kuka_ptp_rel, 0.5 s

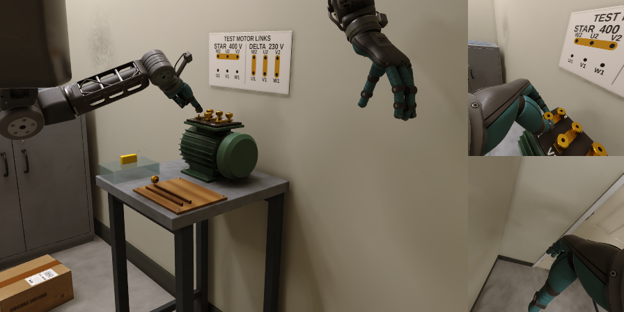R joints 106 -6 -127 50 -76 100 -40, 629 -67 277, 3 3 -100, -7 -100 -3, 96, tips 15 -12 123, 21 106 124, 4 106 125, -13 107 122. L joints -13 35 18 119 -1 -70 102, 500 540 201, 69 -2 -73, -9 -99 -6, 7, tips 15 -31 124, 15 -61 125, 7 -45 63, -10 -43 56. Torso joints 358. Base. Camera 31 -580 370, 46 85 -26, 88 -47 2

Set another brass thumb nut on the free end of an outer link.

L: PTP_REL {A1 -0.03, A2 -0.58, A3 0.92, A4 -0.51, A5 2.76, A6 -0.02, A7 -0.41}
L: GRIP(0.0)
